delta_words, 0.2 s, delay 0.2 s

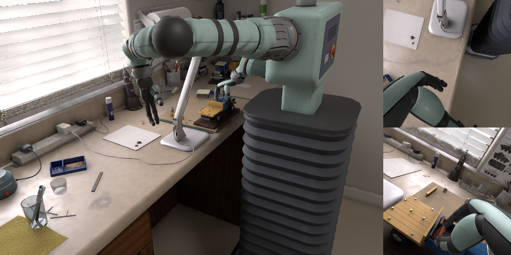R 108 525 1352, -20 94 -28, -82 -1 57, 10, tips 13 23 104, 13 54 105, 6 38 53. L -115 381 909, 39 57 -72, 27 -82 -50, 81, tips 13 10 103, 18 -89 104, 3 -90 105. Base. Camera 612, -2 43 90, 100 4 0

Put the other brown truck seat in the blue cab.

R right 0 open 4t500497500i500503500m500500500 L right 0 B500500500
